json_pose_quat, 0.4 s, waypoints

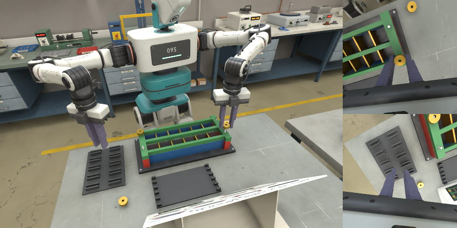R 408 -410 982, 1 0 -100, 68 73 1, 23. L 492 90 944, 0 0 -100, 35 94 0, 30. Base. Camera 976 -356 1464, -75 31 -59, 41 91 -4
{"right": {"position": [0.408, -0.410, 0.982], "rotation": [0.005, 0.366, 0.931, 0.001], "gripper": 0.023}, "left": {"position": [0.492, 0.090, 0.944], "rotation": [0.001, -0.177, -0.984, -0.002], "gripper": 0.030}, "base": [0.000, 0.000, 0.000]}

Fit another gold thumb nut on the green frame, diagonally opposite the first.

{"right": {"position": [0.409, -0.410, 0.982]}, "left": {"position": [0.492, 0.091, 0.943], "rotation": [-0.002, -0.180, -0.984, 0.001], "gripper": 0.000}}
